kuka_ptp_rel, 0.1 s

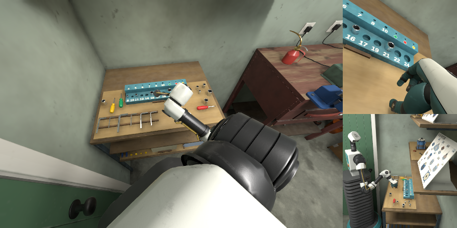R joints -10 27 130 -4 -98 57, 346 -378 110, 0 0 -100, 67 -75 0, 17, tips 15 25 125, 15 69 126, 6 43 74, -10 40 66, -22 39 60. Torso joints 447. Base. Head -43 55. Camera 43 -53 658, 42 -38 -82, -68 -74 0

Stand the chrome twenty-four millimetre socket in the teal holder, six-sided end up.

PTP_REL {A1 -4.17, A2 3.78, A3 1.65, A4 1.13, A5 -0.49, A6 7.35}
GRIP(16.4)
